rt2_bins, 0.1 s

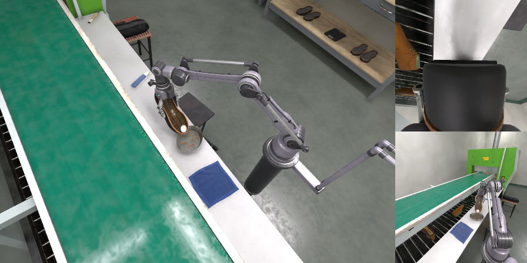R 318 -469 157, -6 24 -97, -96 -27 -1, 83. Camera 689 157 1115, -36 -39 -84, -82 57 9

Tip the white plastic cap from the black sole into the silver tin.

0 124 137 132 115 125 127 77
